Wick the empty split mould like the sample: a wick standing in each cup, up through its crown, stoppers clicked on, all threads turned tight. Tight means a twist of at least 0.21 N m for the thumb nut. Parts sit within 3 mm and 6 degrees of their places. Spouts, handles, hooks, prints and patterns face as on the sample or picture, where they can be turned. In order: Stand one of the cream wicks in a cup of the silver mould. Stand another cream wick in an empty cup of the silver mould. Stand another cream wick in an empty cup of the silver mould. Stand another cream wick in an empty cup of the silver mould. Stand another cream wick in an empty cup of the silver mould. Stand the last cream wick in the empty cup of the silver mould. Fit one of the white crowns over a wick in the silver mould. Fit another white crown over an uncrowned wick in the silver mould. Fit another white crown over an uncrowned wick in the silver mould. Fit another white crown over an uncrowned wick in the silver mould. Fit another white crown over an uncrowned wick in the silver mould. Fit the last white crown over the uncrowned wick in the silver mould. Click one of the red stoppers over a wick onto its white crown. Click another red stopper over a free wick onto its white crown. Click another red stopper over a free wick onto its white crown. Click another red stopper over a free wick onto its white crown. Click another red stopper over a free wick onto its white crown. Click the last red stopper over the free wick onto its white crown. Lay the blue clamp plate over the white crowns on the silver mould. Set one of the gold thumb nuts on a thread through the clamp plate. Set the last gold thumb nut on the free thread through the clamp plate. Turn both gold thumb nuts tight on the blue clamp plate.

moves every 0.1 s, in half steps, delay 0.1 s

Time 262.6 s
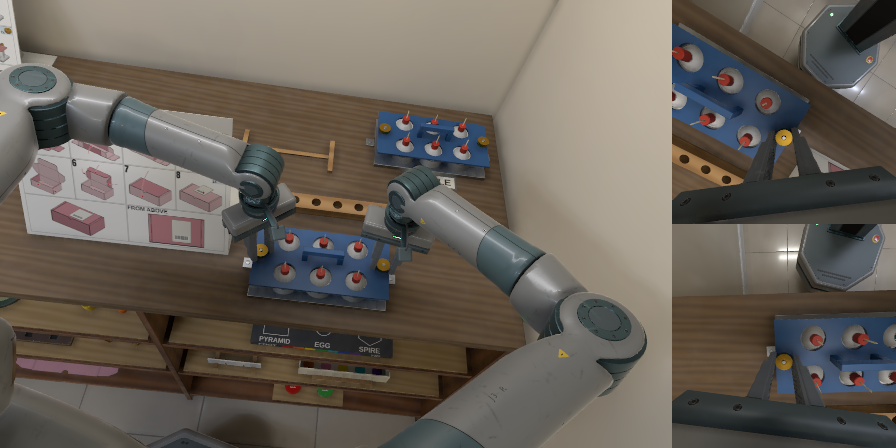C557 R551730369500600500409500543028e593640297 L487729374500600500408500460028e404645384

R498498498500654500500 L498498498500654500500
R498496498500654500500 L498498498500654500500
R498496498500654500500e495506507 L496498499500654500500e508486500
R498496498500654500500 L496498499500654500500
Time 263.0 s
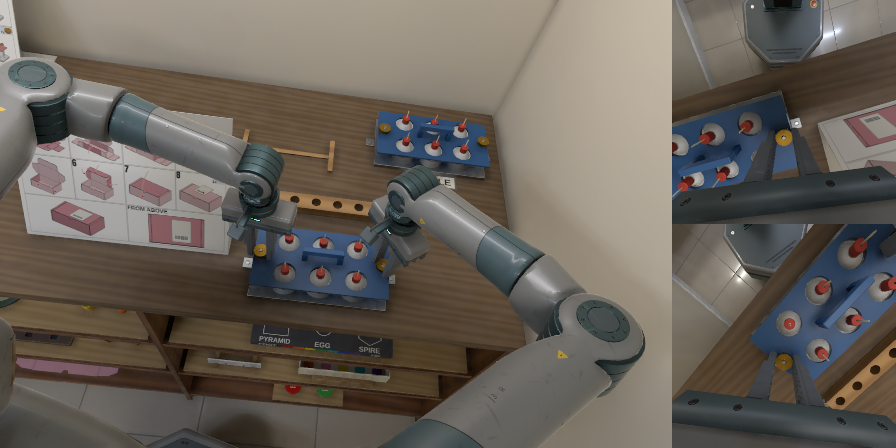C557 R551730369500600500470500595028e593641297 L487729374500600500409500541028e405643384

R498496498500654500500 L496498499500654500500
R498496498500654500500 L496498499500654500500
R498496498500654500500e496506503 L496498499500654500500e508490500
R498496498500654500500 L496498499500654500500
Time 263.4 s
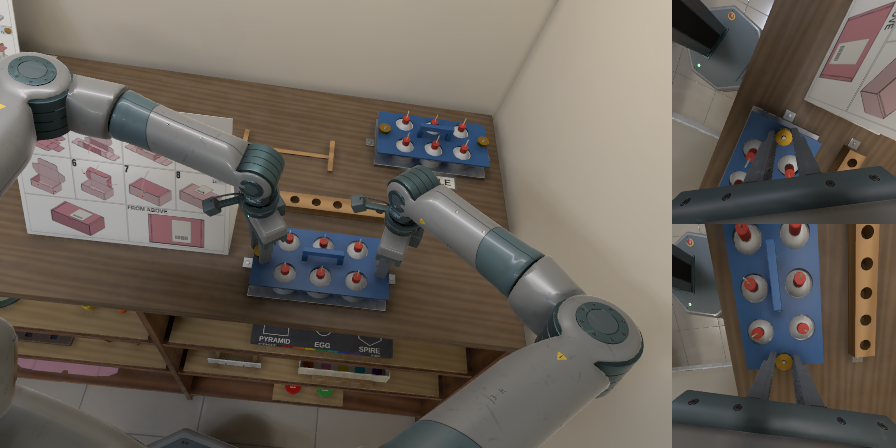C557 R551730369500600500551500586028e593642297 L487730373500600500469500595028e405641384

R498496498500654500500 L496498499500654500500
R498496498500654500500 L496498499500654500500
R498496498500654500500e498508502 L496498499500654500500e506492499
R498498498500654500500 L496498499500654500500
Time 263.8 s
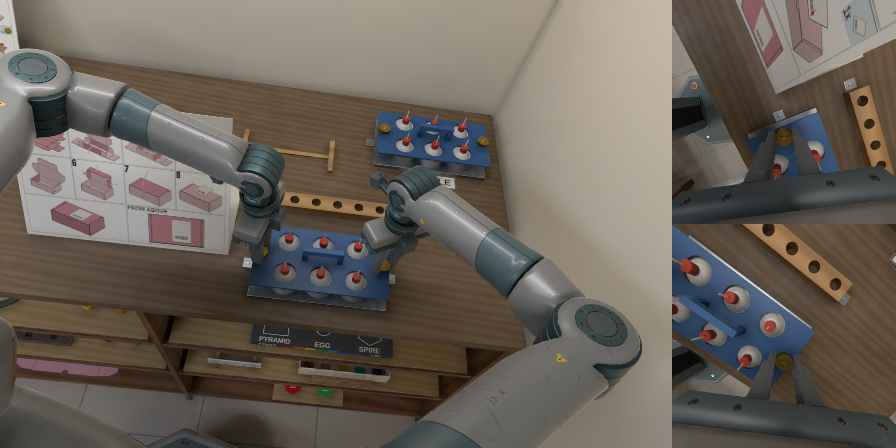C557 R551730369500600500598500520028e593643297 L487730373500600500550500587028e406640384

R498498498500654500500 L496498499500654500500
R498496498500654500500 L496498499500654500500e504494499
R498496498500654500500 L496498501500654500500
R498496498500654500500 L496498501500654500500
